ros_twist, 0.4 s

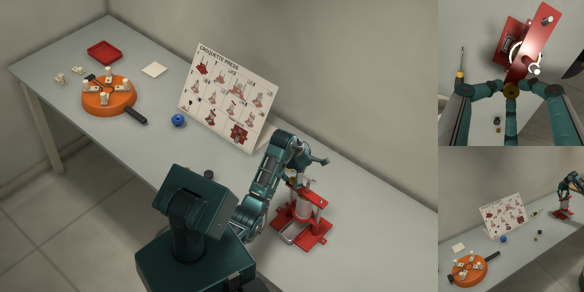R 349 -527 211, -1 -1 -100, -20 98 0, 29, tips 0 -23 151, 19 11 151, -19 11 152. Base. Camera -475 205 1537, 60 -33 -73, -49 -87 -1

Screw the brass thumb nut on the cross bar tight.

twist: {linear: {x: -0.001, y: 0.001, z: 0.000}, angular: {x: 0.01, y: -0.01, z: -1.49}}
gripper: {position: 0.007}
thumb: {thumb_x: 0.000, thumb_y: 0.040, thumb_z: -0.019}
index: {index_x: -0.048, index_y: -0.028, index_z: -0.031}
middle: {middle_x: 0.050, middle_y: -0.028, middle_z: -0.033}
cmd_vel: {linear: {x: 0.000, y: 0.000}, angular: {z: 0.000}}
